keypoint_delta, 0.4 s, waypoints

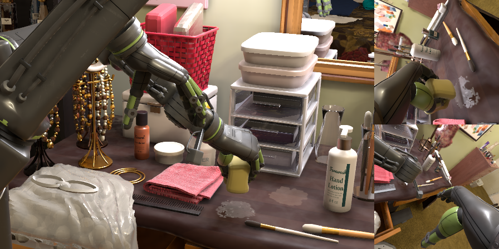R -36 297 901, 0 100 0, 95 0 32, 96, tips 15 -12 123, 21 106 124, 4 106 125, -13 107 122, -28 104 102. L 126 491 1118, 10 88 47, -99 8 7, 23, tips 15 -23 125, 21 -61 125, 4 -61 126, -13 -56 122, -28 -57 109. Camera 1410, 1 32 95, 100 -2 0

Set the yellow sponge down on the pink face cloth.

R500500501500500500500500499 L422497572507499499477502504t501496500i500501500m500501500r500501500l500500500
